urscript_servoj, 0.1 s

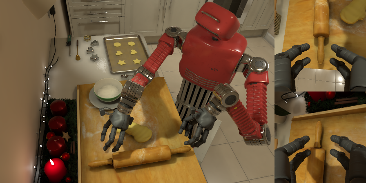R joints 92 -1 -23 56 12 -91 153, 846 -131 112, 62 -3 -78, -56 -72 -42, 46, tips 19 -31 147, 18 31 146, -18 31 147, -18 -31 147. L joints 82 24 -34 108 53 -109 94, 639 118 118, 52 -24 -82, -69 -69 -24, 46, tips 18 31 147, 18 -31 147, -18 -31 147, -18 31 147. Torso joints 200. Camera 1186 181 899, -60 -35 -72, -55 83 6
servoj([1.6005, -0.0116, -0.4049, 0.9727, 0.2070, -1.5957, 2.6784]) # right
rq_move(163) # right
set_thumb([0.019, -0.031, 0.147]) # right
set_index([0.018, 0.031, 0.146]) # right
set_middle([-0.018, 0.031, 0.147]) # right
set_ring([-0.018, -0.031, 0.147]) # right
servoj([1.4326, 0.4138, -0.5974, 1.8880, 0.9255, -1.9101, 1.6482]) # left
rq_move(162) # left
set_thumb([0.018, 0.031, 0.147]) # left
set_index([0.018, -0.031, 0.147]) # left
set_middle([-0.018, -0.031, 0.147]) # left
set_ring([-0.018, 0.031, 0.147]) # left
set_torso([0.200])

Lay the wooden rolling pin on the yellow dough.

servoj([1.6212, -0.0492, -0.3201, 1.0173, 0.1232, -1.6513, 2.6360]) # right
rq_move(162) # right
set_index([0.018, 0.031, 0.147]) # right
servoj([1.4703, 0.3825, -0.5586, 1.9051, 0.9167, -1.9711, 1.6499]) # left
set_thumb([0.018, 0.030, 0.147]) # left
set_torso([0.177])
